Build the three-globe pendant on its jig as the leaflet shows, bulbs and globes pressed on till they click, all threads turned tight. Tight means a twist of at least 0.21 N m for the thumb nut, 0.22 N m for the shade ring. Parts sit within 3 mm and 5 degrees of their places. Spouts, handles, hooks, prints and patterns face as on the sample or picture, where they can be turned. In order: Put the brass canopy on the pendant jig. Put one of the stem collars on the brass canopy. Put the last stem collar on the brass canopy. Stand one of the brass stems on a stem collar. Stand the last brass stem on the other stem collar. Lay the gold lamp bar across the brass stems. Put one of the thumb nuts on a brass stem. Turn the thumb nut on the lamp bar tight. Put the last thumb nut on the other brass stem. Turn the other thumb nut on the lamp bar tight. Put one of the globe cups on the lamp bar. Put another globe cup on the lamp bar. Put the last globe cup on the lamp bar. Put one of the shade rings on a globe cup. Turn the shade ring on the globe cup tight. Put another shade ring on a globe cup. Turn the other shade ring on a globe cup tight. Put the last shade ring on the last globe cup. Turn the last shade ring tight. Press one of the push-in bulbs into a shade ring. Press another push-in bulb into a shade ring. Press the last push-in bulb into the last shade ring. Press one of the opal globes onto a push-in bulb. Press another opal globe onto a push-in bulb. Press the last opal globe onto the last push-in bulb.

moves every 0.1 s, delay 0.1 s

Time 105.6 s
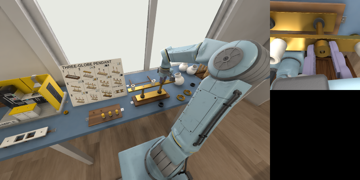C544 R547607377500600500593500536025e564530302

R499500507500553500500e487497504
R501500507500553500500e488498504
R502500506500553500500e490499504
R503500506500554500500e491499504
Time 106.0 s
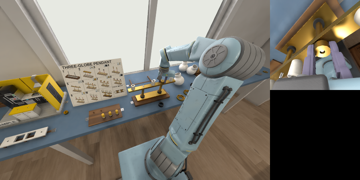C544 R548607379500600500590500457025e559529303

R504500505500554500500e491499503
R505500504500554500500e492499502
R505500503500553500500
R506500502500554500500
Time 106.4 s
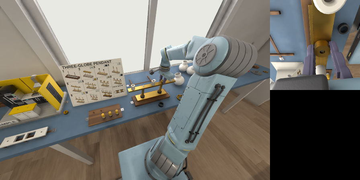C544 R549607381500600500531500405025e555528305

R506500501500554500500
R506500499500554500500
R506500498500553500500e495498498
R505500497500554500500e496498497
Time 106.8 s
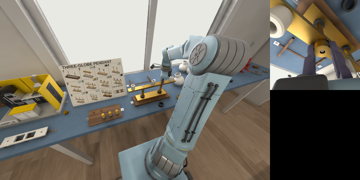C544 R552607381500600500453500412025e551527304

R504500496500554500500
R503500495500553500500
R502500495500552500500
R501500495500548500500
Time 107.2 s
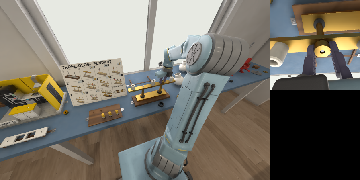C544 R553607379500600500404500473025e547526303

R500500496500538500500
R500500497500528500500
R500501498500522500500
R500500498500513500500
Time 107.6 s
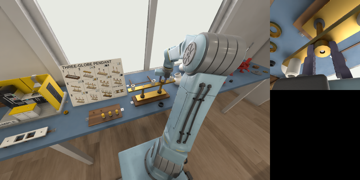C544 R553607377500600500403500526025e545525302

R500500499500505500500
hold
hold
hold
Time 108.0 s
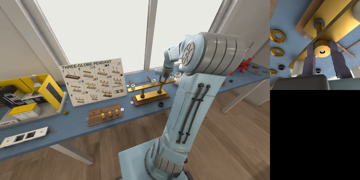C544 R553607377500600500406500534025e544525302

R500500500500499500511
hold
R500500500500500500500
hold
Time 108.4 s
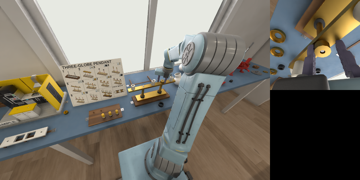C544 R553607377500600500406500533036e544525302

R501500500500495500500
R503500502500482500500
R504500504500469500500
R502499506500457500500
